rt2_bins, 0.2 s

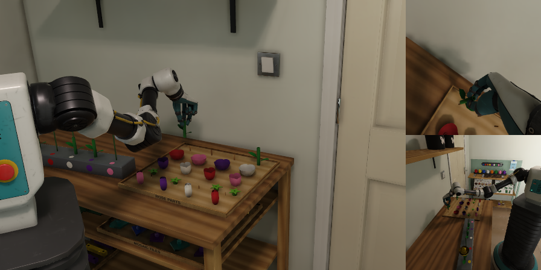R 554 -615 130, 0 -1 -100, 60 -80 0, 3, tips 15 37 125, 24 55 125, 6 57 126, -10 40 61, -21 40 55. Base. Camera -948 -135 693, 87 -32 -37, -36 -93 -5

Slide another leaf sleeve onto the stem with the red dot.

0 138 159 140 128 127 130 255 128 128 128 128 128 128 128 128 128 128 128 128 128 128 128 128 128 128
